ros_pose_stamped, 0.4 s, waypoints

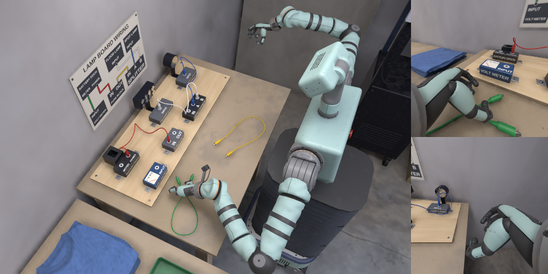R 470 -400 1084, 23 52 -82, 91 -41 0, 24, tips 13 14 90, 14 64 91, 5 37 62. L 464 354 913, 54 -44 -72, -63 -78 0, 24, tips 13 -14 91, 14 -65 91, 6 -36 62. Base. Camera 93 855 2120, 26 -51 -82, -89 -45 0
right_pose: {position: {x: 0.4702, y: -0.4004, z: 1.0838}, orientation: {x: -0.801, y: -0.519, z: -0.250, w: 0.161}}
right_gripper: {position: 0.0236}
right_thumb: {thumb_x: 0.0132, thumb_y: 0.0143, thumb_z: 0.0902}
right_index: {index_x: 0.0138, index_y: 0.0645, index_z: 0.0913}
right_middle: {middle_x: 0.0051, middle_y: 0.0366, middle_z: 0.0624}
left_pose: {position: {x: 0.4636, y: 0.3539, z: 0.9129}, orientation: {x: 0.873, y: -0.310, z: 0.354, w: 0.127}}
left_gripper: {position: 0.0236}
left_thumb: {thumb_x: 0.0133, thumb_y: -0.0142, thumb_z: 0.0907}
left_index: {index_x: 0.0136, index_y: -0.0647, index_z: 0.0914}
left_middle: {middle_x: 0.0056, middle_y: -0.0361, middle_z: 0.0622}
base: {forward: 0.0000, left: 0.0000, turn_left: 0.000}

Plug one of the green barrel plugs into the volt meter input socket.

right_pose: {position: {x: 0.4701, y: -0.4002, z: 1.0838}, orientation: {x: -0.801, y: -0.519, z: -0.250, w: 0.161}}
right_gripper: {position: 0.0235}
right_thumb: {thumb_x: 0.0132, thumb_y: 0.0144, thumb_z: 0.0900}
right_index: {index_x: 0.0138, index_y: 0.0646, index_z: 0.0913}
right_middle: {middle_x: 0.0050, middle_y: 0.0366, middle_z: 0.0623}
left_pose: {position: {x: 0.4808, y: 0.3399, z: 0.8997}, orientation: {x: 0.877, y: -0.298, z: 0.355, w: 0.123}}
left_gripper: {position: 0.0167}
left_thumb: {thumb_x: 0.0133, thumb_y: -0.0192, thumb_z: 0.0907}
left_index: {index_x: 0.0136, index_y: -0.0597, index_z: 0.0914}
left_middle: {middle_x: 0.0057, middle_y: -0.0364, middle_z: 0.0616}
